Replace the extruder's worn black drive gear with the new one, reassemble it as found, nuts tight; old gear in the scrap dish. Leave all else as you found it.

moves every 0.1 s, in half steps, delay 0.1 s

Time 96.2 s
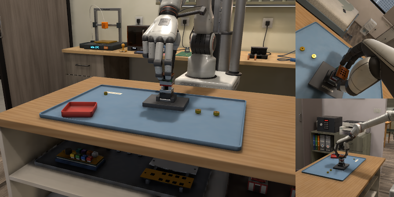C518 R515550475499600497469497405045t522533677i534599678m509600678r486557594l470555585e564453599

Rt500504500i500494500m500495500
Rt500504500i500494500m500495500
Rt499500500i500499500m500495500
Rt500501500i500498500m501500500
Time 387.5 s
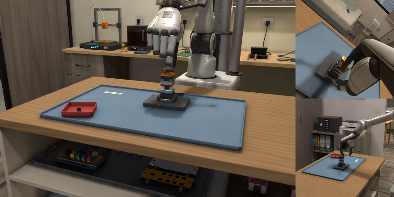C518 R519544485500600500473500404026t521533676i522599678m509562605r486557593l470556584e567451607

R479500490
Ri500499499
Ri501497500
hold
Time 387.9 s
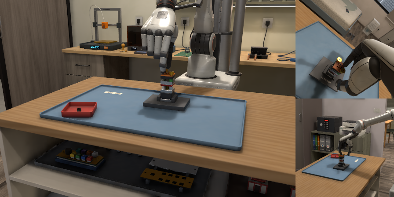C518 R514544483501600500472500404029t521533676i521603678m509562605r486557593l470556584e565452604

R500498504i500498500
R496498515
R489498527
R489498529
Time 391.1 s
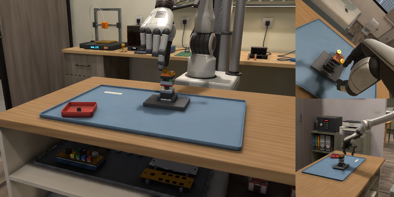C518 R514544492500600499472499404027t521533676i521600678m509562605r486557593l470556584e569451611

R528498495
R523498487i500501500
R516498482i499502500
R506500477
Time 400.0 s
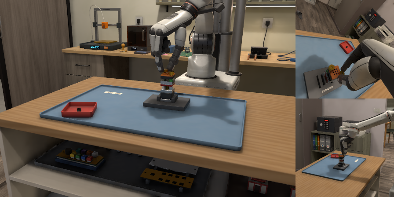C518 R514545480491599496410490458003t522548676i523581678m509564589r486561580l469559573e568452598

Rt501509497i501490497
Rt499500500i500499500
Rt500499500i500501500
Rt500499500i500501500
Rt501498500i500502500
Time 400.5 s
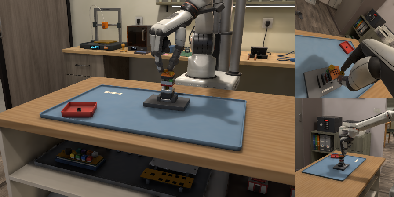C518 R514545480491599496410490458006t521546677i523583679m509564589r486561579l469559573e568452598

Rt501498500i500502500
Rt501492500i499510499m500498504r500498505l501498503
Rt500488500i499514499m500496506l500498504
Rt500489500i499514500m499500508r500496506l501497508
Rt499494500m500500505r500498507l500499505
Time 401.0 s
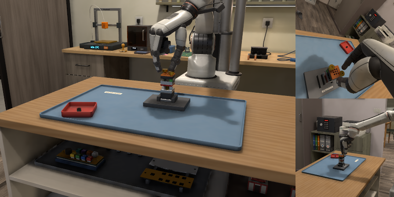C518 R514545480491599496410490458017t522538677i522593678m510561593r486559583l469558575e568452598

Rm500501508r500499506l501500504
Rm500500508r500501505l501500502
Rr500500503l501500502
Rr500500503l500500502
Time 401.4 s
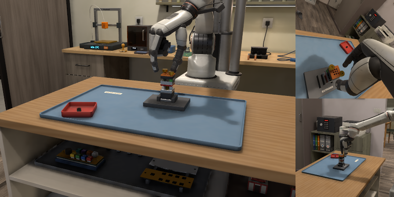C518 R514545480491599496410490458027t521532677i522601678m509561601r486557590l469557581e568452598

Rl500500502
Ri499499500
Rl501499501
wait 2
R498498502498494500500
R498496502498488500500
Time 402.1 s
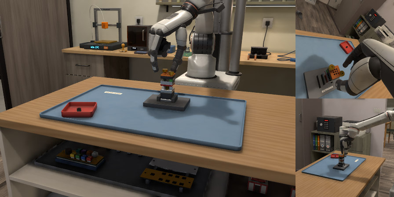C518 R514545480491599496410490458028t521532677i521600679m509562605r486557594l470555584e568452598

R500496504500480500500
R500498502500474500500
R498498502500470500500
R498498504500466500500
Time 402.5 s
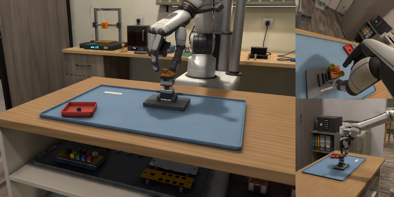C518 R514545480491599494417490445028t521532677i521600679m509562605r486557594l470555584e568452602

R498498504498466500500
R498498504498466498500
R498498502498466498500
R498498502500466500500
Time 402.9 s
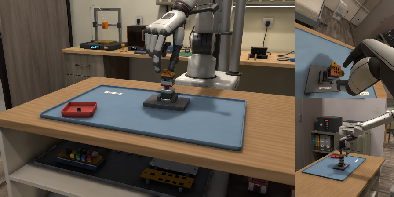C518 R514545480493599493434490426028t521532677i521600679m509562605r486557594l470555584e568451606

R498498502500466500500
R498498502498468498500
R498498502498470498500
R500500502498472498500
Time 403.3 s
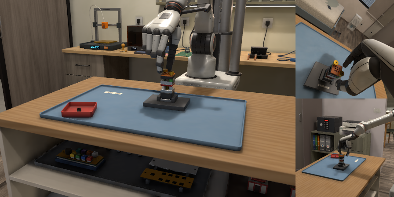C518 R513545480495599491455490411028t521532677i521600679m509562605r486557594l470555584e568451607

R500500502500478498500
R500500502500484498500
R500500500498490498500
hold
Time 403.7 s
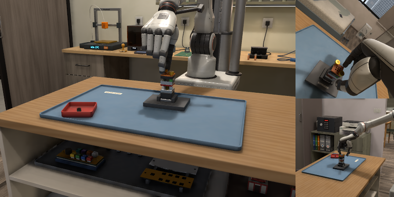C518 R513545480496599490471490405028t521532677i521600679m509562605r486557594l470555584e567451606

R500498502500500500500
hold
hold
Rt500502500i500496500
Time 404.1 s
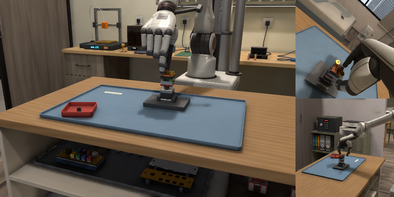C518 R513545480497599490472489405028t521532677i521600679m509562605r486557594l470555584e566451606

Rt500506500i500493500
Ri500493500
Rt500505500i500493500
Rt500504500i500493500
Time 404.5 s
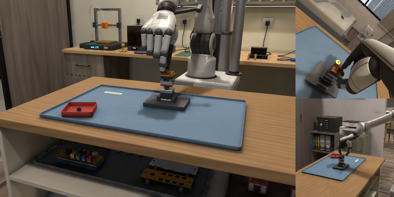C518 R513545480497599490472489405019t521538677i521594679m509562605r486557594l470555584e566451606

Rt500504500i500492500
Rt500505500i501492500
Rt500505500i501492500
Rt500505500i501492500
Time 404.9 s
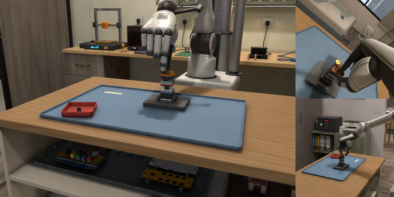C518 R513545480497599490472489405009t521543677i522584679m509562605r486557594l470555584e566451606

Rt500505500i500497499
Rt500505500
Rt501506498i502489497m500500499r500500499
Rt501512496i503481495m500500496r500500496l500501497
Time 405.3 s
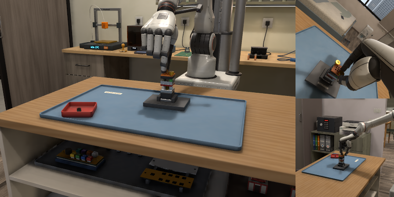C518 R513545480497599490472489405004t521546677i522582679m509562605r486557594l470555584e566451606

Rt502519493i505475491m500499495l501501496
Rt502520494i504476491m500500495r500500496
Rm500500495r500500496l501501496
Rm500500496r500500496
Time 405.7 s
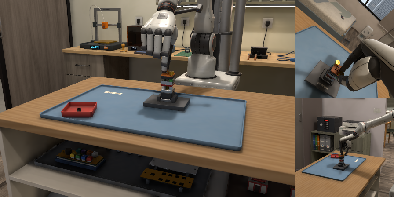C518 R513545480497599490472489405002t521547676i524580679m509561600r486557590l470556581e566451606

Rm500500496r500501496l500501497
Rm500500496r500501496l500501497
Rm500500496r500501496l500501497
R500500504500504500500m500500496r500501496l500501497
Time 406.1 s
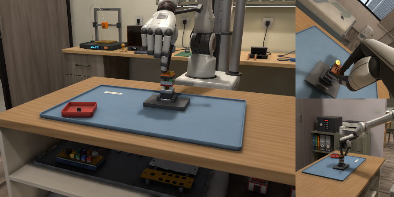C518 R513545480497599490472489405003t521547677i523579679m509562594r486558584l469558576e566451606

R500500504500510500500
R501500506500516500500m500501497r499502498l500501498
R501500506500522500500
R502500504502526500500
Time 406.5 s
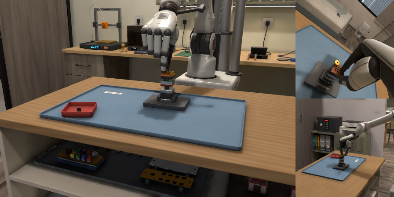C518 R513545480496599490464489407003t521547676i523580679m509563590r486559581l469559573e567451607

R502500504502528500500m500501499r500502499
R501500506500530500500
R501500506500532500500
R502500504500532500500t505519494
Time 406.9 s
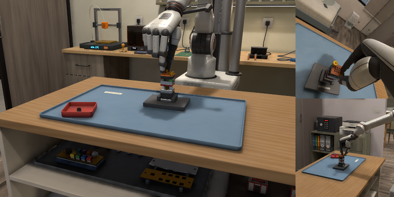C518 R513545480495599491448489415003t520548676i523580679m509564589r486561580l469560572e568451607

R500500504502532502500
R500500504502532502500
R502500504500530502500
R502500504500530500500
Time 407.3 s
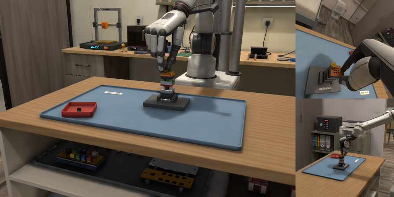C518 R513545480493599492427489432003t521547676i523580679m509564589r486561580l469560572e568451605

R502500504500532500500
R502500504502530500500
R502500504502526500500
R502500504502520500500
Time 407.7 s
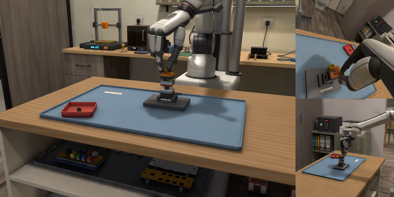C518 R513545480491599494414490450003t520547676i523580679m509564589r486561580l469560572e568452601

R502500504500516502500
R502500504500510500500
hold
hold
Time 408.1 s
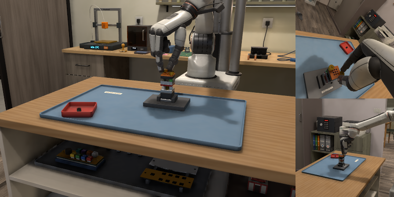C518 R513545480490599495410489458003t520547676i523580679m509564589r486561580l469560572e568452599

R500498502500500500500
hold
hold
Rt506520494i504478492
R500498502
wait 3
Rt505516495i502482493
Rt502506499i501493498
Rt500499500i500501500
Rt500499500
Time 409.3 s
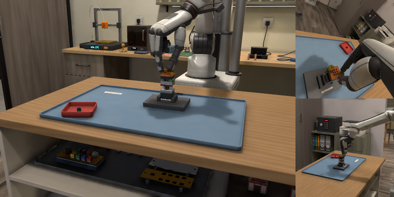C518 R513545480491599495410489458004t520546677i523580679m509564589r486561580l469560572e568452598

Rt500499500i500502500
Rt501498500i500502500
Rt501495500i500505500m500499502r500499501l500499501
Rt501490500i498513499m500497505r500496504l501497504
Rt500487500i498516499m500499505r500496506l502496506
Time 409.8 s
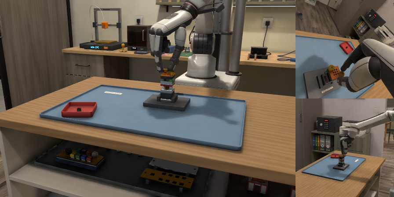C518 R513545480491599495410489458008t520544677i523583679m509564589r486561580l469560572e568452598

Rt500490500i498513499m500499510r500498508l501498507
Rt500496500
Rt501501500i500502500m500500504r500499504l501499503
Rm499500503r500500503l501500502
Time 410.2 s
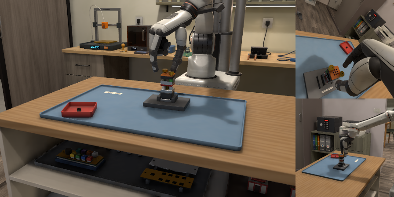C518 R513545480491599495410489458029t521531677i521600678m509561598r486557588l470556580e568452598

Ri500499500m499500503r500500503l500500503
Rr500500503l500500502
Rm500501503r500500502l500500502
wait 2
R500488504
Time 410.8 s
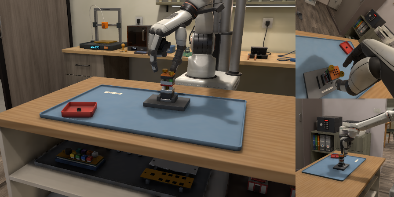C518 R513545480491599495410489458028t521532677i521601678m509561604r486557593l470555584e568452598

R503472506
R503450506502492500500
R503436508504484498500
R506428519504476496500
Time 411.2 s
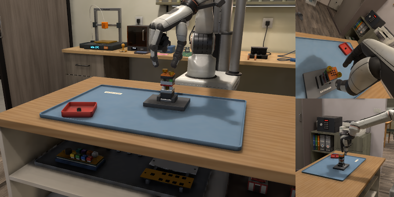C518 R514539480491599495411490456028t521532677i521601678m509562605r486557593l469555584e569452601

R512430533503468494500
R517436546503466494500
R522444556503466494500
R524450558505468493500
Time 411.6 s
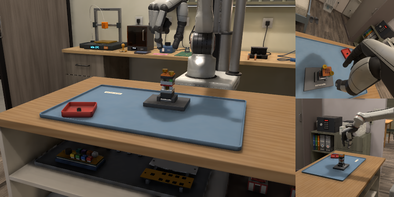C518 R517524487495600497423494437028t521532677i521601678m509562605r486557593l469555584e571451613

R524450556505468493500
R519460546504474496500
R514472533504482496500
R508488517504490496500
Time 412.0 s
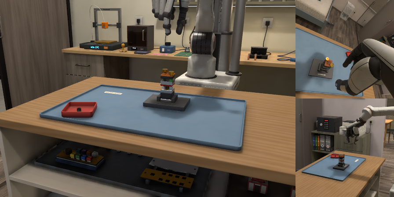C518 R522514498498600499439498421028t521532677i521601678m509562605r486557593l469555584e576451626

R501496506
R498500502
hold
hold
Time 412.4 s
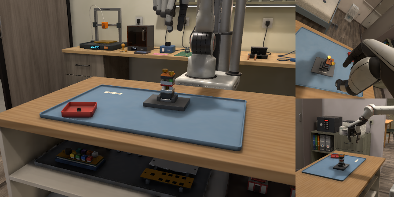C518 R523512501500600500443500418028t521532677i521601678m509562605r486557593l469555584e576451627

hold
hold
R498500502
hold
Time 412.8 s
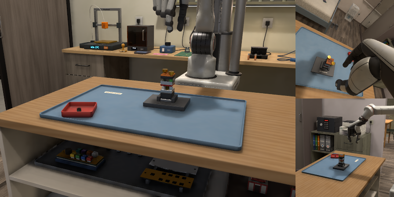C518 R523512501500600500443500418028t521532677i521601678m509562605r486557593l469555584e576451627

hold
R500500500
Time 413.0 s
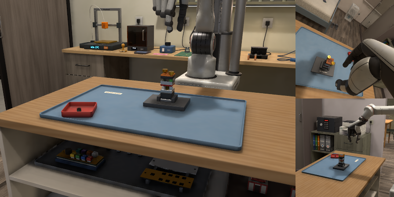C518 R523513501500600500443500418028t521532677i521601678m509562605r486557593l469555584e576451627

hold
hold
hold
hold
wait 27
done
